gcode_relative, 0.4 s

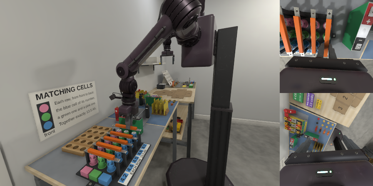R 381 -319 404, 0 0 -100, -82 -57 0, 110. L 274 497 108, 9 -3 -99, 14 -99 5, 14. Base. Camera -102 951 407, 54 -81 -22, -84 -54 -5

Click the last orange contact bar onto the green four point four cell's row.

T2 G91 G1 X0.3 Y-0.5 Z-2.8 A0.0 B0.0 C0.0 S0.0
